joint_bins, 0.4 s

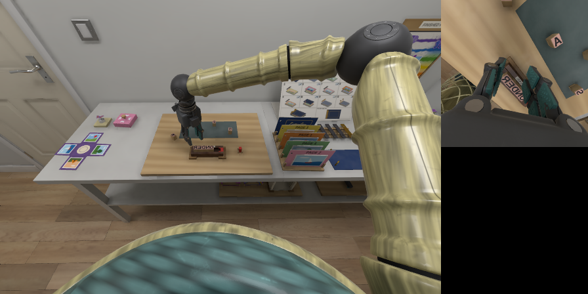R joints 111 0 72 97 -71 -71 38, 595 266 97, 1 -1 -100, 79 -61 2, 44. Torso joints 554. Camera 127 20 601, 65 17 -74, 25 -97 0

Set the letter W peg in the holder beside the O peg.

134 102 122 102 144 133 233 100 128
